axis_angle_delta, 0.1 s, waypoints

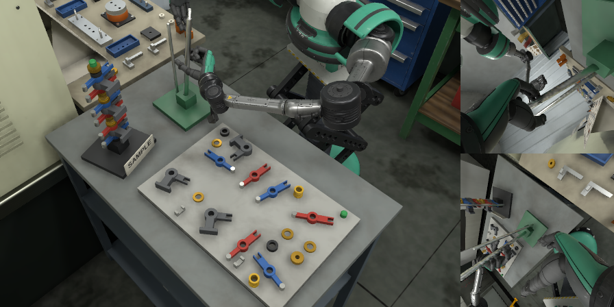R 404 -236 247, -2 99 -17, 40 -15 -90, 96, tips 15 -12 123, 21 106 124, 4 106 125, -13 107 122, -28 104 102. L 501 -83 207, 44 -90 2, 90 44 6, 30, tips 15 -24 125, 24 -69 126, 6 -69 125, -10 -41 66, -21 -39 59. Base. Camera 918 925 1079, -31 -55 -77, -86 50 -1

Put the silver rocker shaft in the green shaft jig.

right position: 0.0 0.0 0.0; thumb: 0.0 0.0 0.0; ring: 0.0 0.0 0.0; little: 0.0 0.0 0.0
left position: -0.3 0.3 0.1; gripper: 3.1; thumb: 0.0 0.0 0.0; index: 0.0 -0.1 0.0; middle: 0.0 0.0 0.0; ring: 0.0 0.0 0.0; little: 0.0 0.0 0.0
base: 0.0 0.0 0.0
